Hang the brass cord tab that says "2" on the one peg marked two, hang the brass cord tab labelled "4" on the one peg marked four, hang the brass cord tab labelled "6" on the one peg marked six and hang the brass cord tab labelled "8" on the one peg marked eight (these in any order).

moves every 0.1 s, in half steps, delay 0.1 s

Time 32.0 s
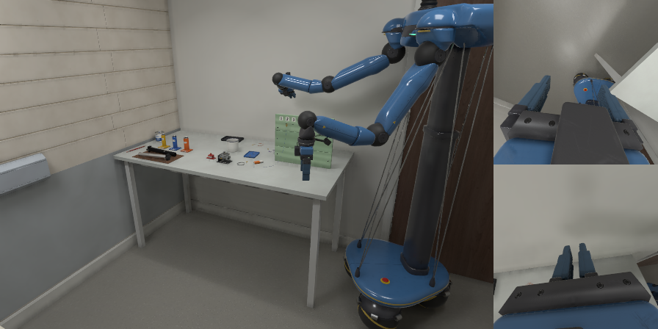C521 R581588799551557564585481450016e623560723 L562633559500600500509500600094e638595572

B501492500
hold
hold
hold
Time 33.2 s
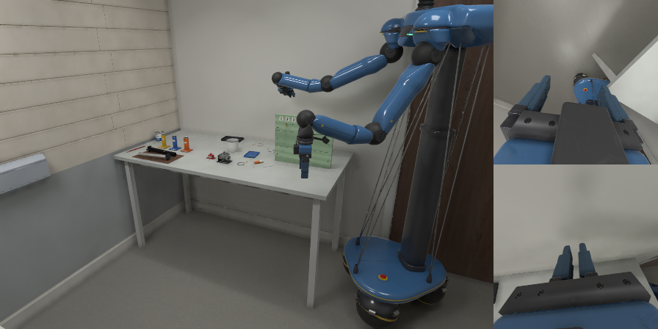C521 R581588802551557565585481450016e622560728 L561633563500600500509500600094e637595577

R500524502e500524500 L500522502e500524500
R500540502e500538500 L500538502e500538500
R500548500e500544500 L500548500e502544500
R500552498e500544500 L500552498e502544500
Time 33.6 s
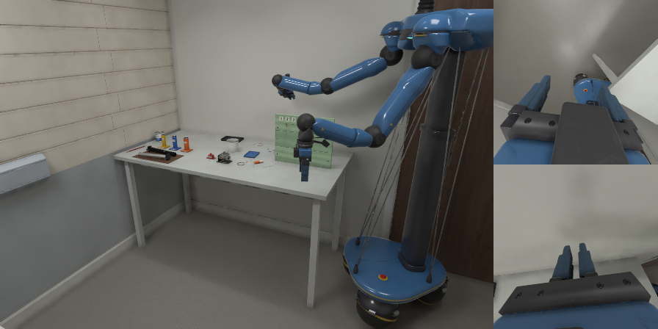C521 R581593803551557565585481450016e622565728 L561638563500600500509500600094e637599577

R500546498e500542500 L500546498e502542500
R502538500e500540500 L502538500e500540500
R502526502e500538500 L502526500e498538500
Re500522500 Le498522500
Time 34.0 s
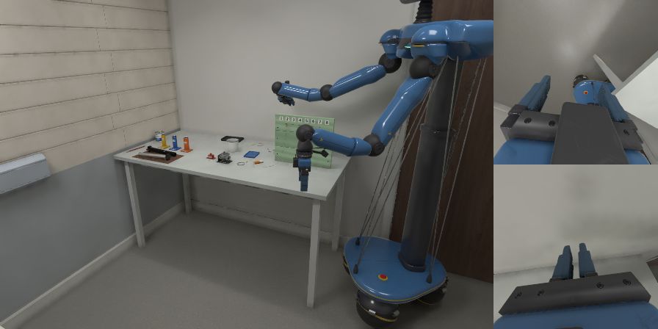C521 R581603802551557565585481450016e622574728 L561649563500600500509500600094e638609577

R500500500
hold
hold
hold
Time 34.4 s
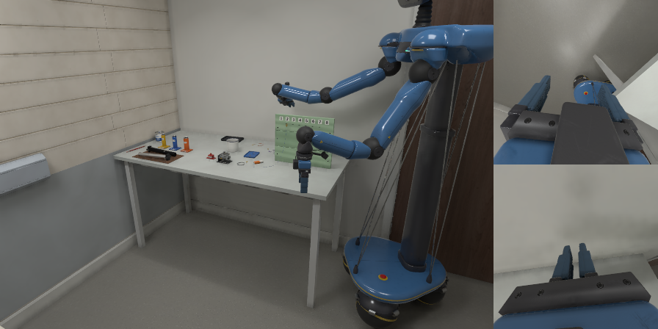C521 R581605803551557565585481450016e622577728 L561650563500600500509500600094e637611577

R502508498496498501500
R501520496490496499500
R505546491475488498500
R510572484460480500500
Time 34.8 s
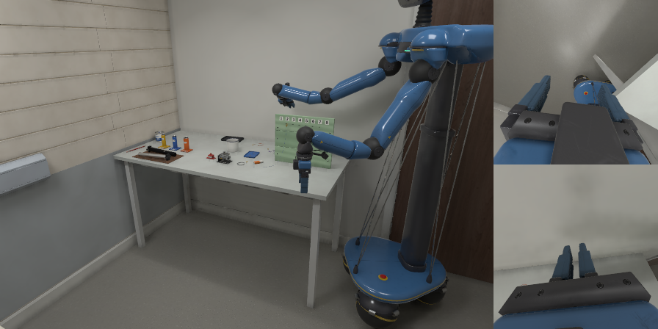C521 R581607802550559563585479452016e623578728 L561650563500600500509500600094e637611577

R513598476448472502500
R514612470440466503500
R515618463438462505500
R514618459439458509500
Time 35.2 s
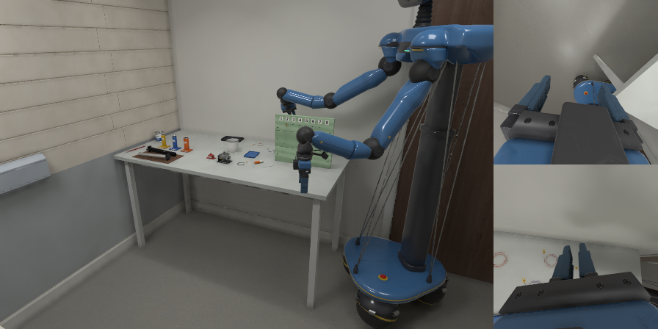C521 R584627797538580546592466481016e630586730 L561650563500600500509500600094e637611577

R517616453441456511500
R519612451444456514500
R523606450446458518500
R527598451450460520500
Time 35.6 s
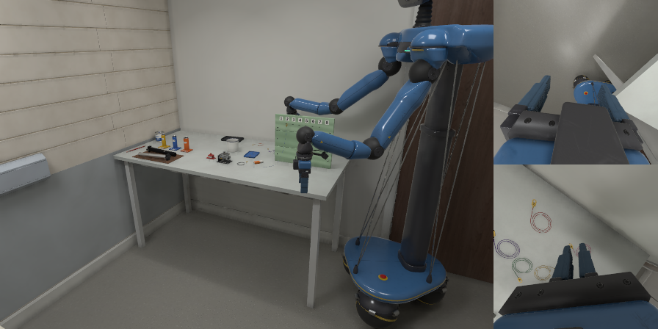C521 R587653787521597515593476527016e640596731 L561650563500600500509500600094e637611577

R522574460464470517500
R516548471478480513500
R508524485487490508500 L500500500
R503508495
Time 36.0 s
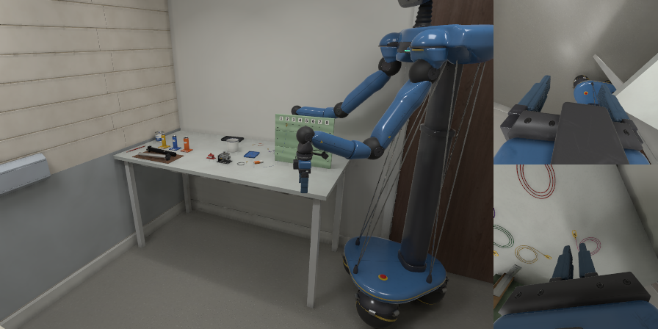C521 R592670778508599490585498552016e647601732 L561650563500600500509500600094e637611577

hold
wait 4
R500498502
hold
hold
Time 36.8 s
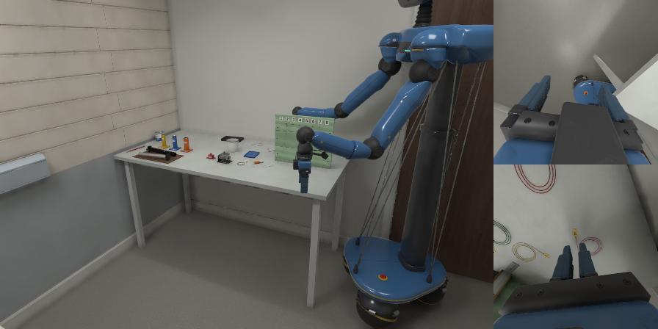C521 R592671778507599488585500553016e648601732 L561650563500600500509500600094e637611577

hold
R504508499
R506518497
R506526497
R504530499
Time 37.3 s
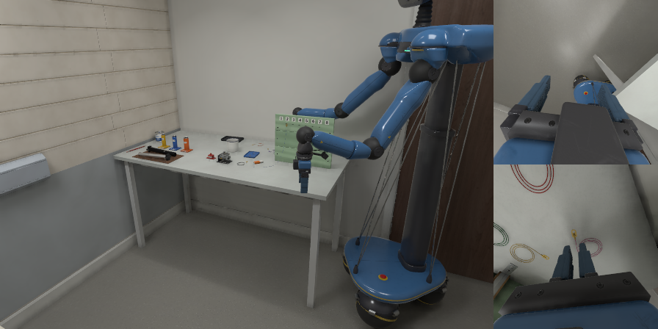C521 R593673778507599488585500553016e648601732 L561650563500600500509500600094e637611577

R504528499
R502522500
R500514500
hold
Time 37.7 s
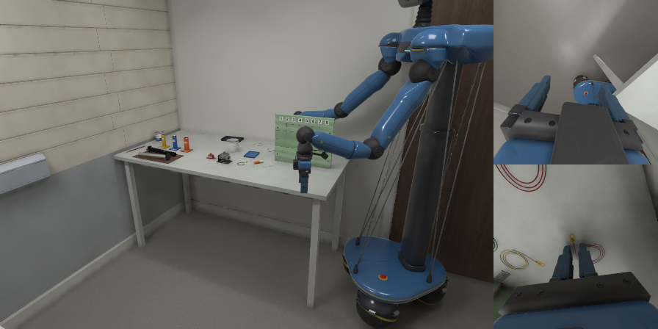C521 R593679777507599488585500553016e647600733 L561650563500600500509500600094e637611577

R500502500
R500502500500500500484
hold
hold
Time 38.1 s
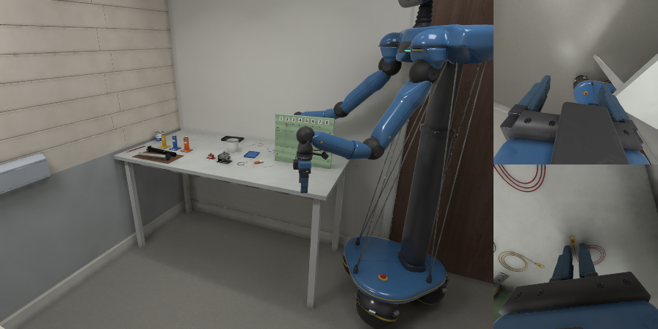C521 R593680777507599488585500553016e647600733 L561650563500600500509500600094e637611577

hold
hold
hold
hold
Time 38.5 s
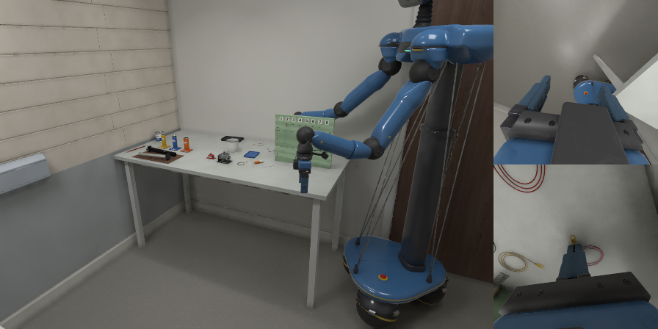C521 R593680777507599488585500553002e647600733 L561650563500600500509500600094e637611577

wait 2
R500498500
R500492500502500498500
R500480502510502497500
R503466504516504496500
R507448505520506497500
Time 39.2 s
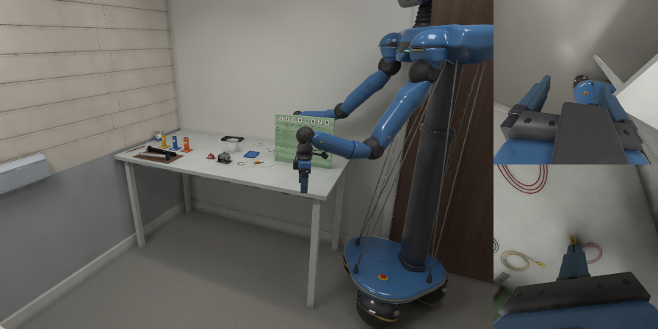C521 R593677778509599493585496552002e648601732 L561650563500600500509500600094e637611577

R511436506524508498500
R515428508530508500500
R520422509533510501500
R524414509535510503500
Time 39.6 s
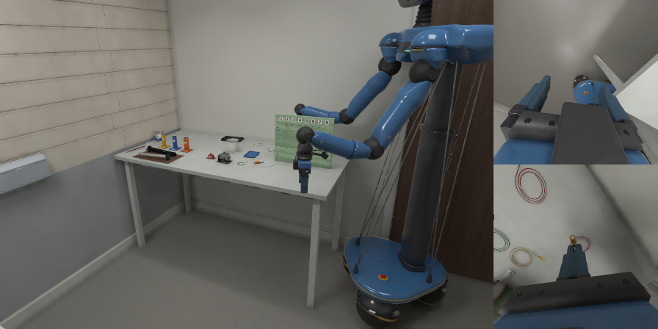C521 R596662779509599513588486545002e653609724 L561650563500600500509500600094e637611577

R528404510539510502500
R534394509541512506500
R539386506544512508500
R543380506546514509500
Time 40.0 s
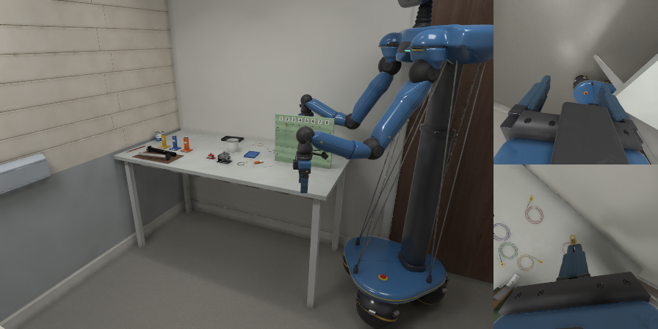C521 R603640781507591541592479532002e660615716 L561650563500600500509500600094e637611577

R545376503546514509500
R546374499546512511500
R548372497546512511500
R548372495546514511500
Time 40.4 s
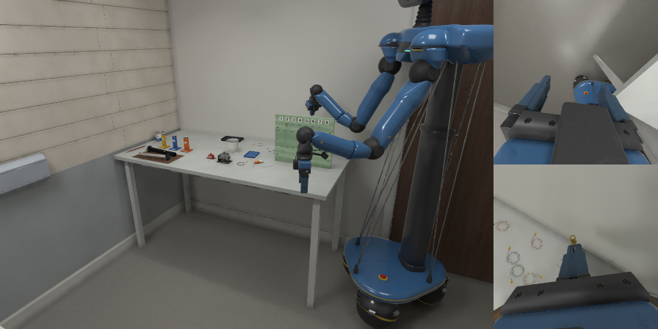C521 R613613781504572569597479516002e665618709 L561650563500600500509500600094e637611577

R545372493546514513500
R547372487548516513500
R552372482550518511500
R567384472548526509500
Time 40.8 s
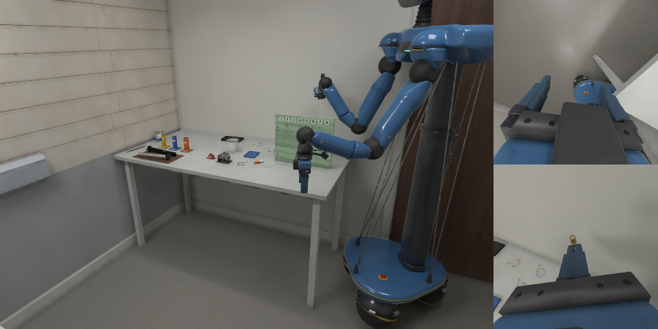C521 R623585778507545589599487498002e666619705 L561650563500600500509500600094e637611577

R585404463546536511500
R606436454542546512500
R620466448536552511500
R619490446532550509500
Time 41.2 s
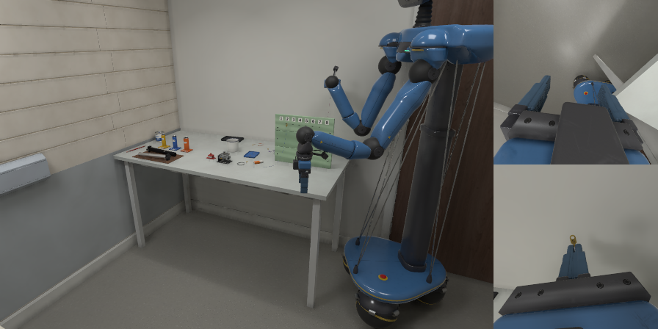C521 R644567769532516593595500468002e669621700 L561650563500600500509500600094e637611577

R607504448527546508500
R581506460521534505500
R551506474512522502500
R524504486506512501500
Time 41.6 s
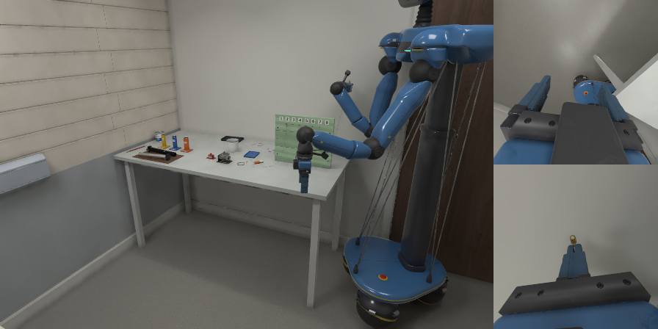C521 R664567759556503583582513444002e683624696 L561650563500600500509500600094e637611577

R508502497502506500500
hold
R500500500
hold
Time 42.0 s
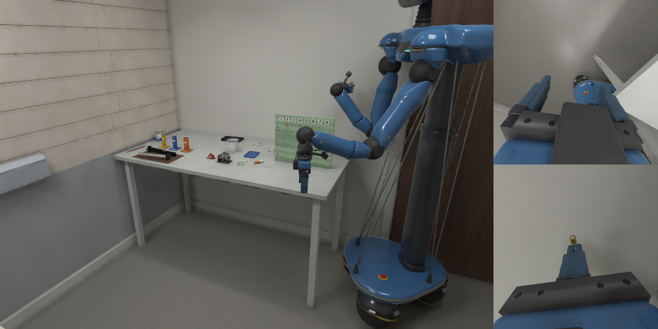C521 R666568758560501580579514441002e685624695 L561650563500600500509500600094e637611577

hold
hold
B500502500
B500510500
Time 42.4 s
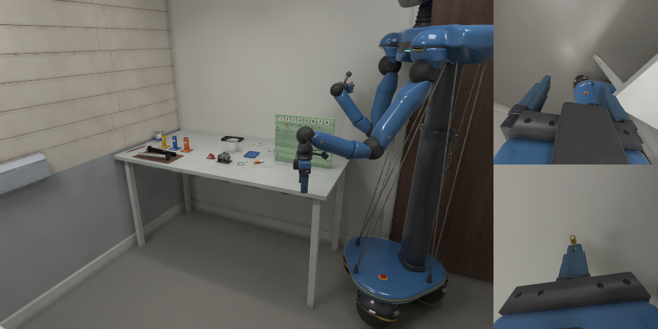C521 R666568758560501580579514441002e685624695 L561650563500600500509500600094e637611577

B499521500
B498532500
B498541500
B498548500
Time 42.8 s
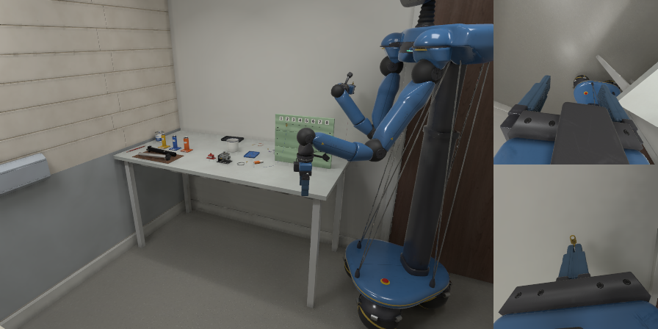C521 R666568749560501580579514440002e684624687 L561650553500600499509501600094e637611568

B497551499
B497552499
B497551500
B498547500
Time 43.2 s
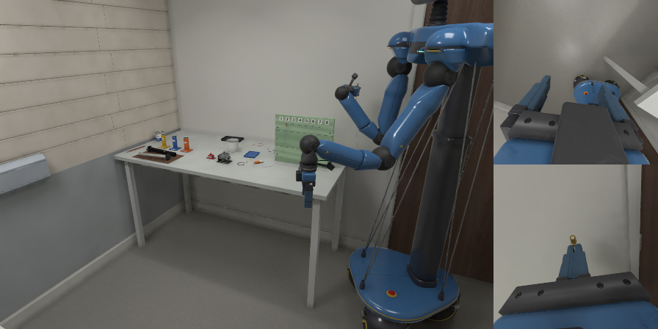C521 R665568724560501580579514441002e684624664 L560650529500600500509500600094e636611546

B498541500
B498534500
B499525500
B500514499
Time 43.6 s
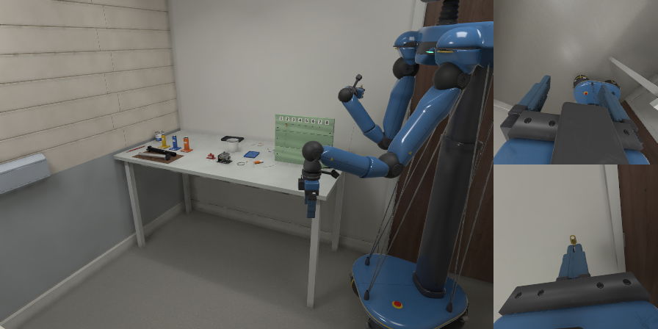C521 R664567707560501580579514441002e683624646 L559650512500600500509500600094e635611527

B501507500
B505510500
B511522500
B516535500
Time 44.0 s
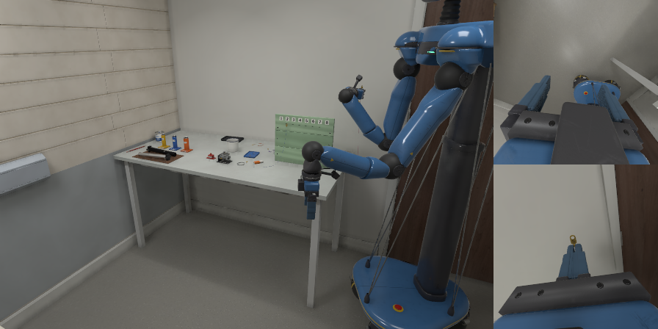C521 R663568704560502580579514440002e681624640 L558649509500600499509501600094e634611522

B520545500
B523551500
B525554500
B525553499
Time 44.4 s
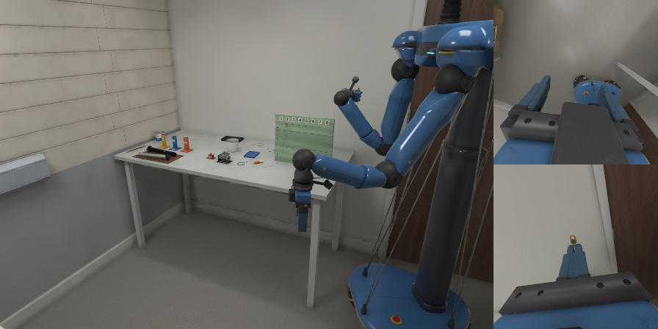C521 R651567682560501580579514441002e671624623 L546650487500600500509500600094e624611505

B523549499
B520542500
B516533500
B510522500
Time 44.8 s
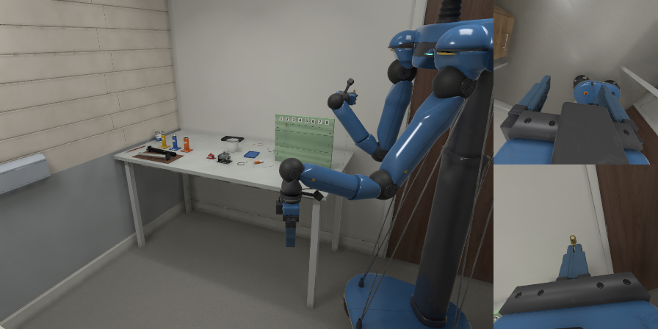C521 R639568663560501580579514440002e659624602 L534650468500600500510500600094e611611484

B504510500
hold
hold
hold
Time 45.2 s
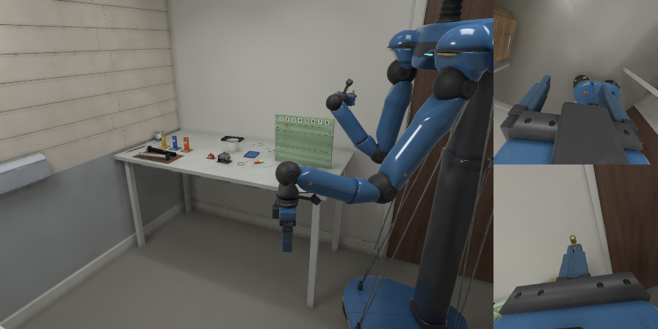C521 R637568659560501580579514440002e656624596 L532650465500600500510500600094e608611478

hold
hold
hold
hold
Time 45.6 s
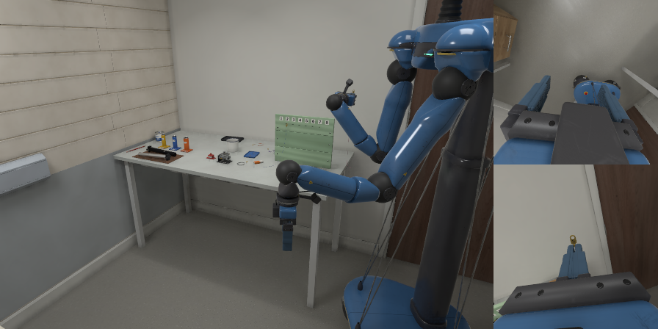C521 R637568660560501580579514440002e656624597 L532650465500600500510500600094e608611478

hold
hold
hold
R496504499
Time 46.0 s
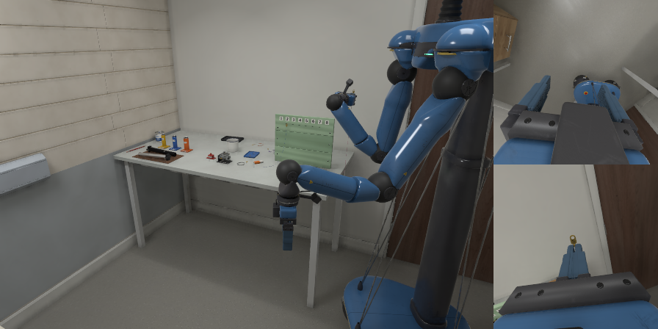C521 R638568660560501580579514440002e656624597 L532650465500600500510500600094e608611478

R490512501498498500500
R479530509494496499500
R468550517492496499500
R453570523490494499500
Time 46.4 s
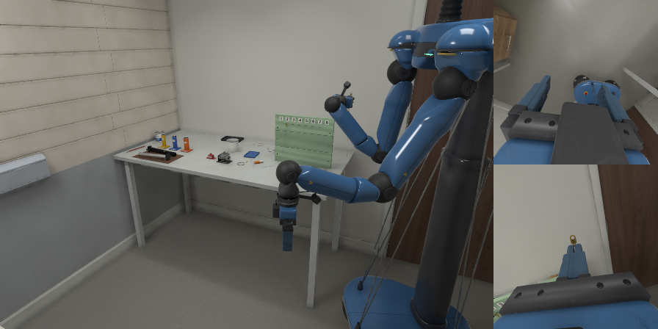C521 R634573661559503581580512441002e656624596 L532650465500600500510500600094e608611478

R441586527486490500500
R435594528486490500500
R435598526486490500500
R437600528484488500500
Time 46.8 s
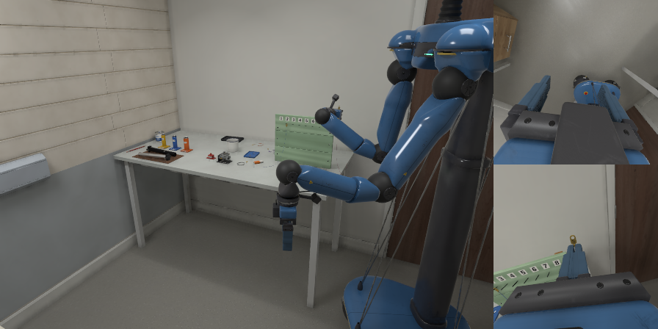C521 R621592667554510584583507445002e657624597 L532650465500600500510500600094e608611478

R440598529484488502500
R446590528486490502500
R455578527488490502500
R475556524490492501500
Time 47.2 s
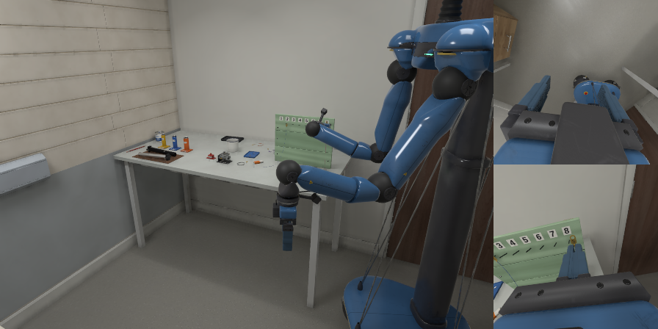C521 R609613674548519586587501451002e654624598 L532650465500600500510500600094e608611478

R493532519494496501500
R502514512496498501500
hold
hold
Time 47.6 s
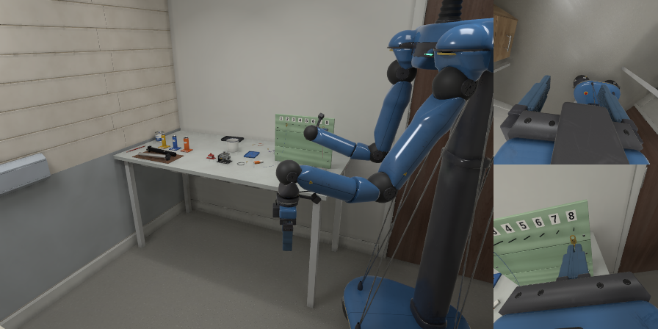C521 R607620677545523586589500454002e653624598 L532650465500600500510500600094e608611478

hold
hold
hold
hold
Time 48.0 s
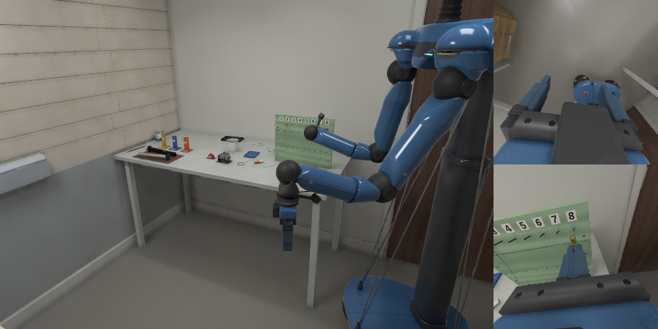C521 R607619677545523586589500454002e653624598 L532650465500600500510500600094e608611478

R500500498
hold
hold
hold
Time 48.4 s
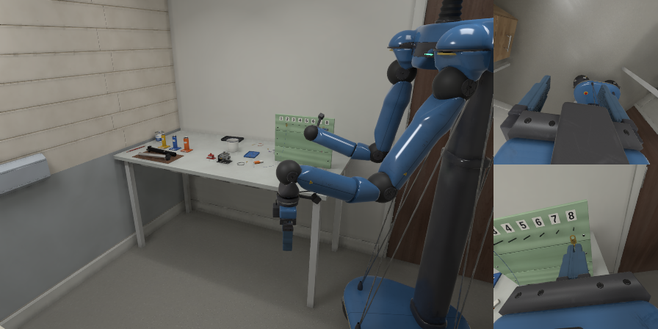C521 R607620677545523586589500454002e653624598 L532650465500600500510500600094e608611478

hold
hold
hold
hold
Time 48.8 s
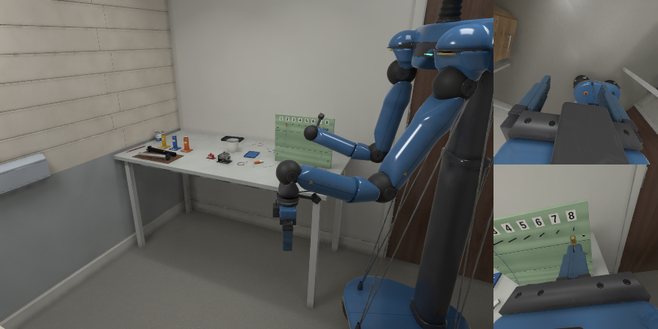C521 R607620677545523586589500454002e653624598 L532650465500600500510500600094e608611478

R503502506
R506504513
R511506521
R514508526
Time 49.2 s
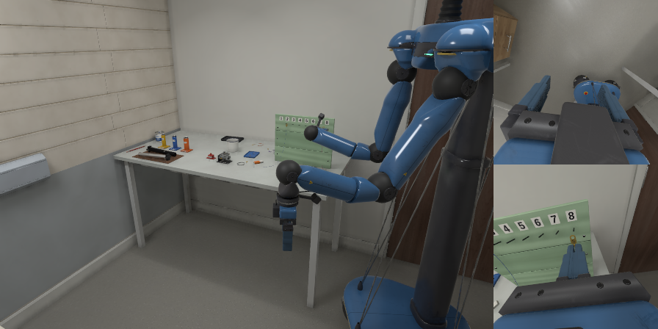C521 R608620679545523586589500453002e653624599 L532650465500600500510500600094e608611478

R517508530
R517508530
R514506524
R509504517
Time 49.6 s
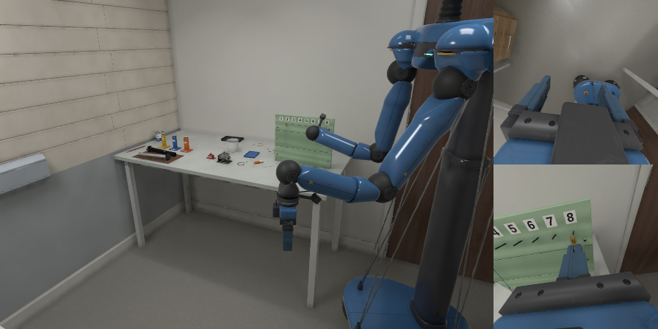C521 R611622685545523586589500454002e654624599 L532650465500600500510500600094e608611478

R508504513
R508504513
R508504515
R509506517
